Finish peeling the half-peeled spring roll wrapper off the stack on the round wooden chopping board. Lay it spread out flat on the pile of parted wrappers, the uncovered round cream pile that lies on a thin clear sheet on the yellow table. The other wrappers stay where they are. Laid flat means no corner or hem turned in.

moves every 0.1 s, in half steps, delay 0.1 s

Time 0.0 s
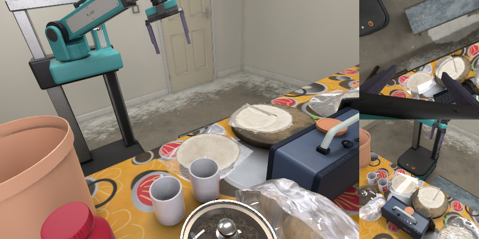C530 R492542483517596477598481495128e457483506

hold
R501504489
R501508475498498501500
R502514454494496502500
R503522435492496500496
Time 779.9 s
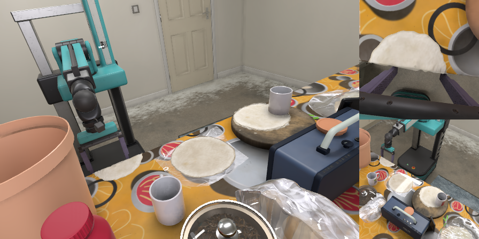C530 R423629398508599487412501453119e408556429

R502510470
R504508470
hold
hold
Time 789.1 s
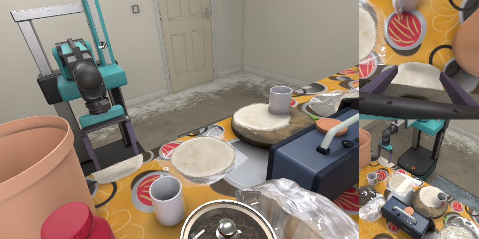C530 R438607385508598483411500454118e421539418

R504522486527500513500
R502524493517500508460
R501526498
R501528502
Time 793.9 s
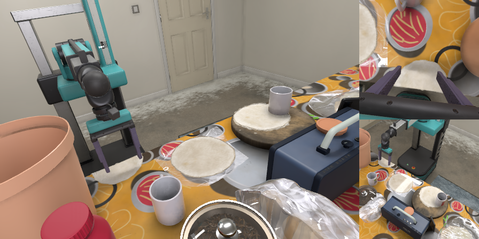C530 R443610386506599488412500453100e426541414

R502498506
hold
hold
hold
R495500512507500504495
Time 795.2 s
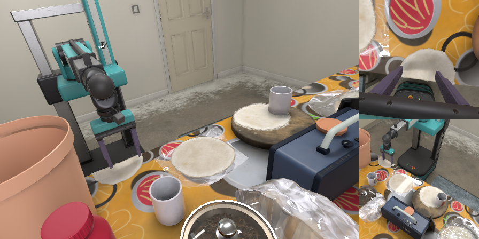C530 R440615394500600500412500453096e428544415

R500520500
R500510500
hold
R500500500
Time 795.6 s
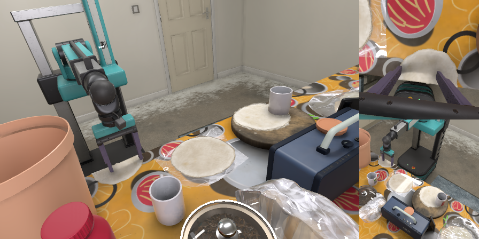C530 R440619394500600500412500453097e428547415

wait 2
R500504500
R500510500
R500512500
R500512500
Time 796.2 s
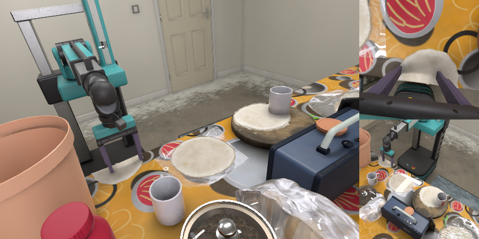C530 R440620394500600500412500453097e428548416

R500514500
R500518500
hold
hold
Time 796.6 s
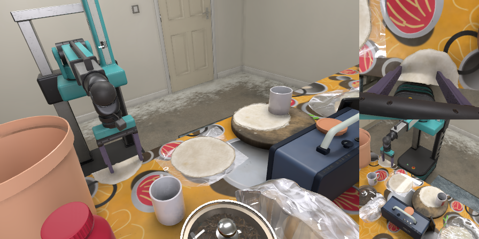C530 R440620394500600500412500453097e428548415

hold
R500520500
hold
R500522500500502500505
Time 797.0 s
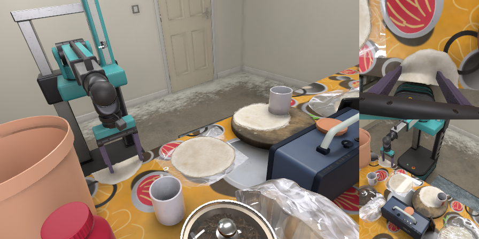C530 R440620394500600500412500453097e428548415

R502522499
R504522501502502499511
R506522500
R506522500500504500506
R509522502
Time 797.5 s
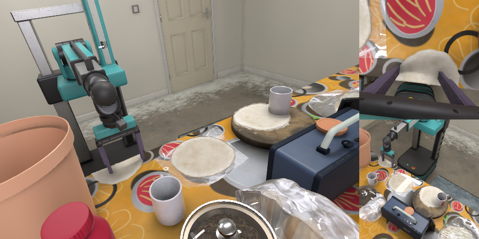C530 R441620394500600500411500454108e428548415

R506522500500502500506
R509524502500502500500
hold
R507522502500502500500
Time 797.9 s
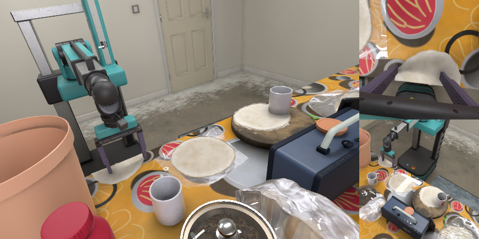C530 R442620394500600500411500455118e429548415

hold
R506522500
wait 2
R499498498
R496492495
R485476492
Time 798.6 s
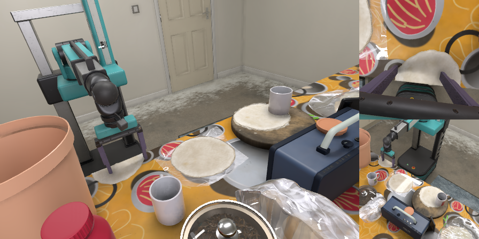C530 R442620394500600500410500456119e429548415

R476460488
R473458485
R476468488
R486480494
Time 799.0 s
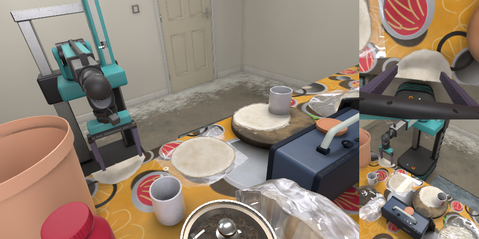C530 R438613392500600500410500456119e426542414

R495492497
hold
hold
hold
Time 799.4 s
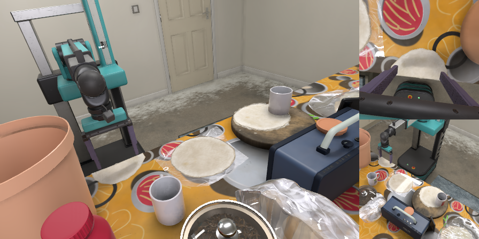C530 R436610391500600500410500456119e424540413

hold
hold
R498500499500500500486
R491498490495498497500
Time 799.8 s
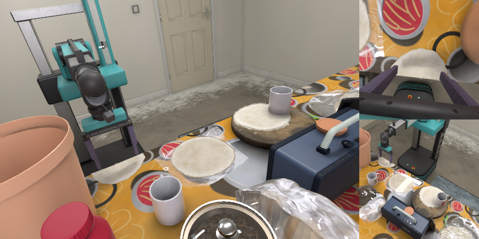C530 R436611391500600500410500456119e424540413

R482498480490496494475
R477500475488496493500
R477506477490498494478
R486520485493498498500
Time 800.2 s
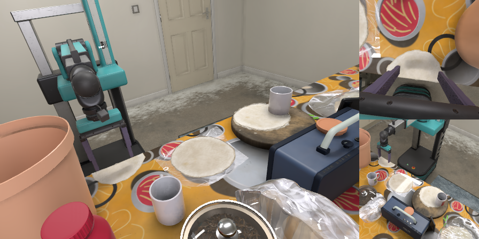C530 R433610388503600494411500454096e419540414

R494534493496498499506
R499536498
R500532500
R500520500
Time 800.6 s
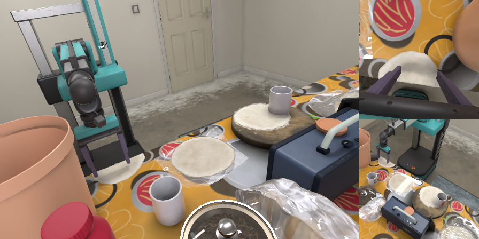C530 R431615386505599491412500453100e417545414

hold
hold
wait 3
R500502500
R500508500
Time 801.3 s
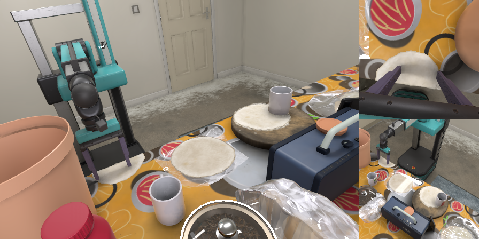C530 R431618386505599491412500453100e417547414

R500514500
R500514500
R500514500
R500518500
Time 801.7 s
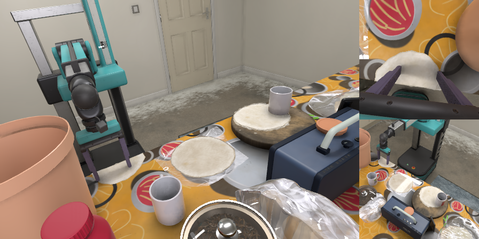C530 R431619386505599491412500453100e417548414

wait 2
R500520500
hold
R500520500501500502505
R498522499
R497522497500500500510
hold
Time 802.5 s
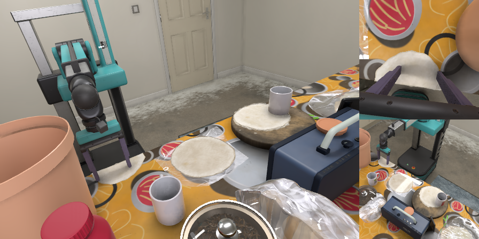C530 R431620386505599491412500453100e417548414

R495522495501498502515
hold
R492522494500498500519
R492522494
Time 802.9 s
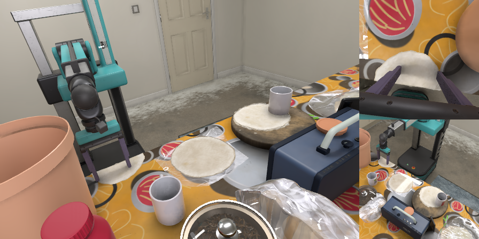C530 R431620385505600492412500453100e417548413

R495522495500500500506
R495524495500500500500
hold
hold
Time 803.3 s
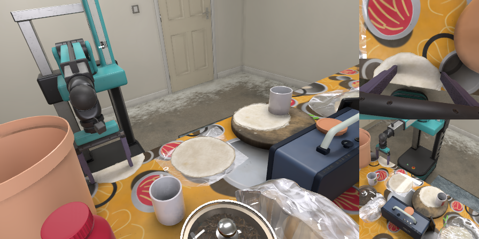C530 R430620385505599491412500452122e416549413

R496522495
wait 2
R499498498
R500492500
R508474506498500499500
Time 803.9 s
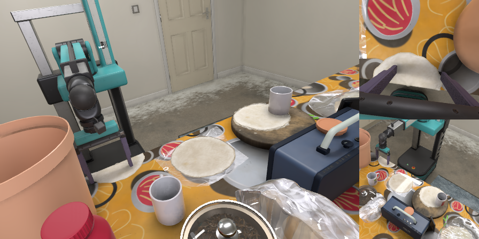C530 R430619385504600492412500452124e416548413

R513458517496500499496
R521452523493500498500
R527458528493502496494
R526466526493502496500
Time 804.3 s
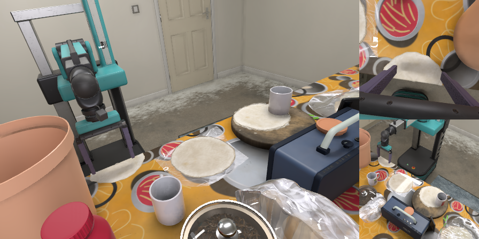C530 R433611388506599488412499453118e417542418

R523476523495500495500
R514488513
hold
hold
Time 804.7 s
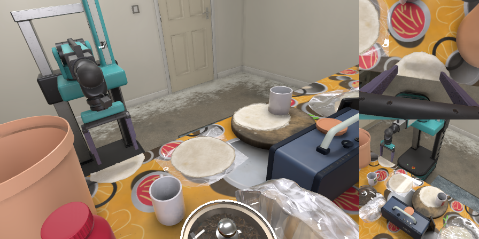C530 R437607392508598485412500453118e419538425

hold
R489500513
R476502525500500500496
R467510538
R464522543498502499490
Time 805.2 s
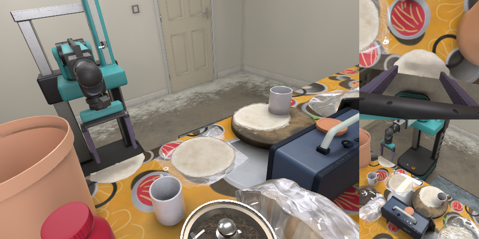C530 R435607395508598485412500453118e417538427

R470538542
R478552533
R487562520
R493566512500500500500
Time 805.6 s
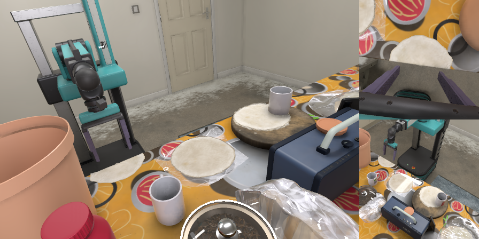C530 R429612402509598483411500454108e411544436

R498566507
R501564502
R502556499
R503542497
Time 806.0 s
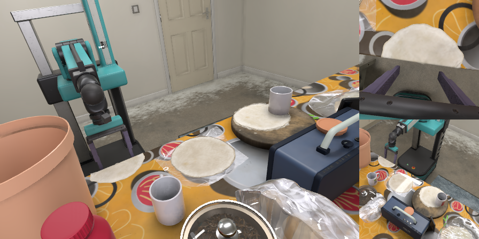C530 R428628405509598483411500454108e410555438

R505524495
R506508490
R505500488
R504498491
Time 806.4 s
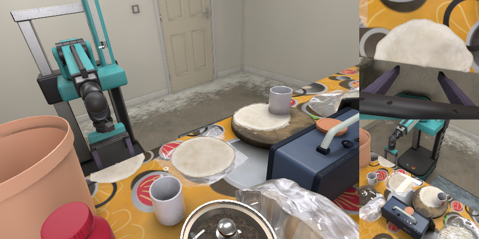C530 R429634403509598483411500454108e411560437

R503500495
hold
hold
hold
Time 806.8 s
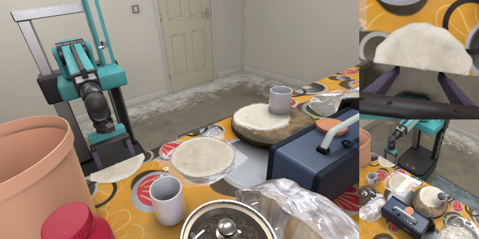C530 R429634402509598483411500454108e411560435

R501500496
R504500491
R505500488
R507500490
R508500485498500499497
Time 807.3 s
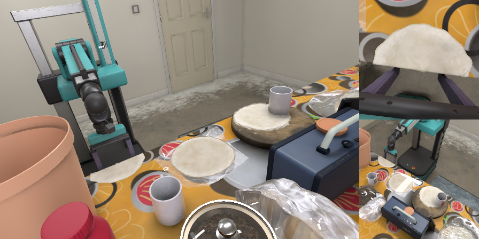C530 R429634401508598484411500454108e412560434

R510500483498500499496
R510500483498500499509
R510500483495500497500
hold
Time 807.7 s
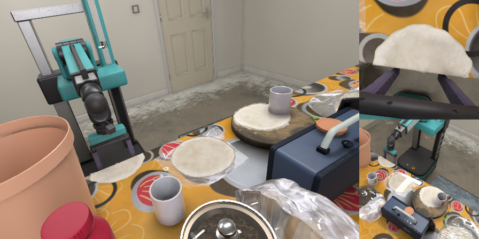C530 R429634401507599486411500454108e413560432

hold
hold
hold
hold
R511502480493500496505
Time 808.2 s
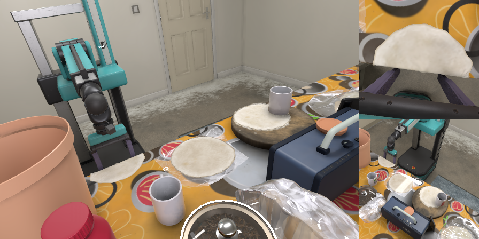C530 R429634401507599486411500454106e413560433

R511508480
R513514480493500498505
R512518478
R512520478495500495505
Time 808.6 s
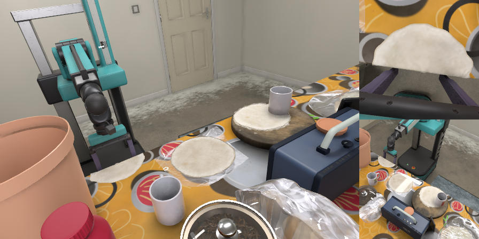C530 R429634401507599486411500454115e413561433

R512522478
R512518478
R512516478493500498500
hold
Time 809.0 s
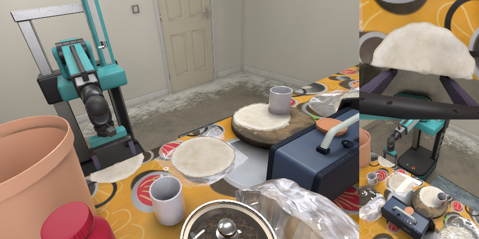C530 R430636401508599486411501453119e413563432

hold
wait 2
R504508493498500499500
R506512490495500497500
R503514495
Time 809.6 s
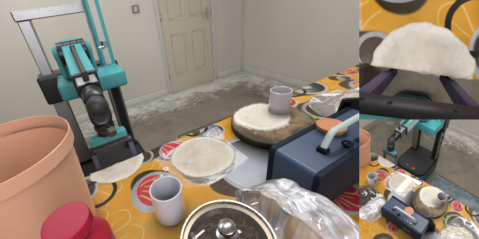C530 R430636401508599486412500453119e413562433

R500508500
R498508507
R495502512498500499500
R494500510
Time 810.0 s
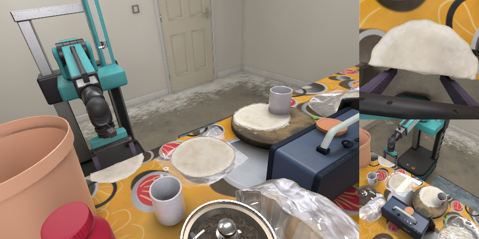C530 R429638402509598484411500453120e412564435

hold
hold
hold
hold
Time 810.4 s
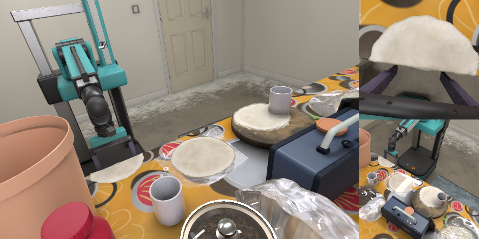C530 R429638403509598483411500454120e411564436

hold
hold
hold
hold
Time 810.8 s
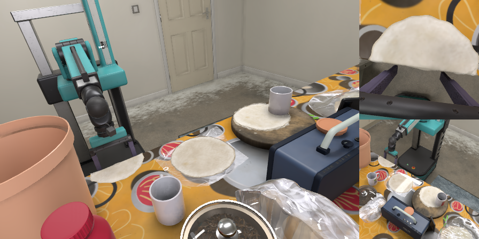C530 R429638403509598483411500454120e411564436

hold
R501490504500500500466
R502480508500500500460
R503476510500500500460
R504478507500500500460
R504488501500500500460
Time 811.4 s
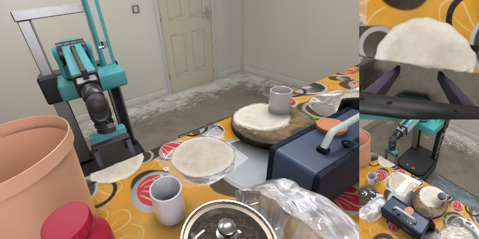C530 R429635404509598483411500453095e411561438

R506496492500500500460
R507500490500500500460
R506500490500500500480
hold
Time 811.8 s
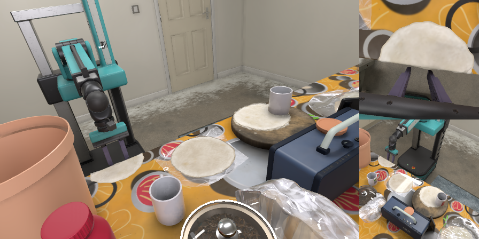C530 R430633404509598483411500453038e412560437

hold
hold
R501500498
R504500493
R507500488
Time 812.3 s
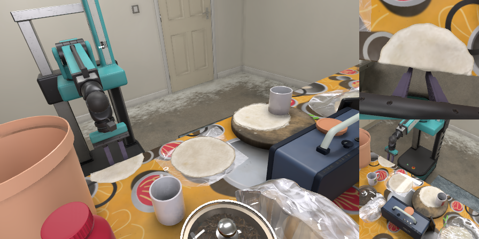C530 R431633403509598483411500453037e412560436

R505500488
R507500488
R508500485
R510500483
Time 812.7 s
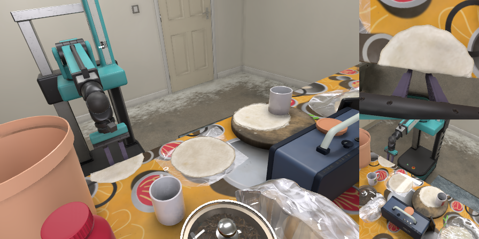C530 R431633402508598484412500453037e413560434

hold
hold
R510502483
R511508480
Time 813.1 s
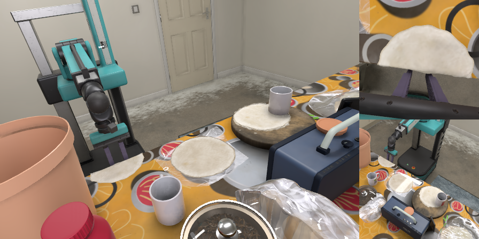C530 R431633402508599486411500453037e414560434

R511514478
R511518478
R510518476493500498497
R510522476
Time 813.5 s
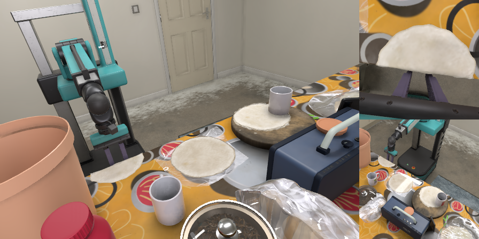C530 R431635402508599486411500453037e414561433

R512520476
R512514476493500496508
hold
hold
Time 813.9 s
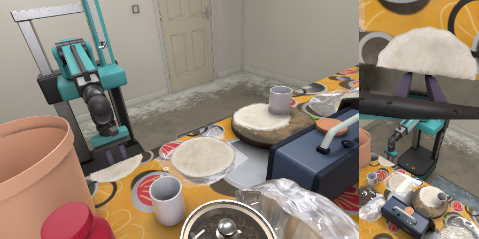C530 R431636402507599486412500453034e414563433

hold
hold
hold
hold
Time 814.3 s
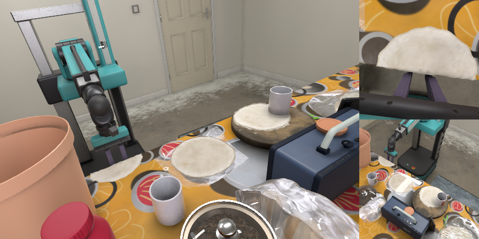C530 R431636402507599486412500453034e414563433

hold
hold
R510510483
R505510488
R503510495495500497500
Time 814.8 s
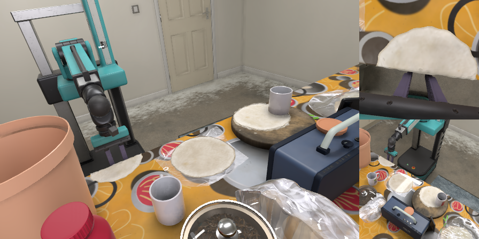C530 R431636402508599485412500453035e414563433

R500508500
R496506507
R493502512
R494500510
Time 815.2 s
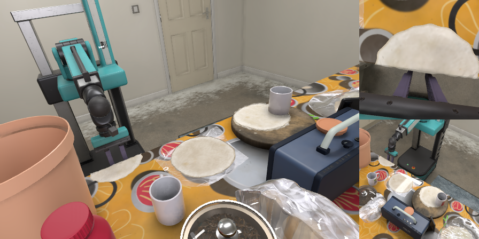C530 R430638403508598484412500453035e413564435

hold
hold
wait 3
R504500505
R507500510
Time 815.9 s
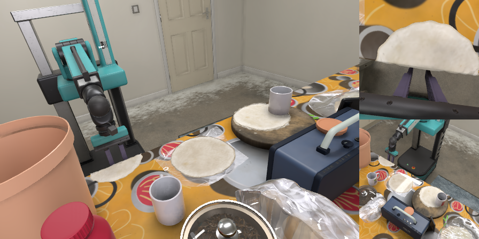C530 R430638404509598483412500453035e412564437

R510502514
R510504514
R513506515
R515506517
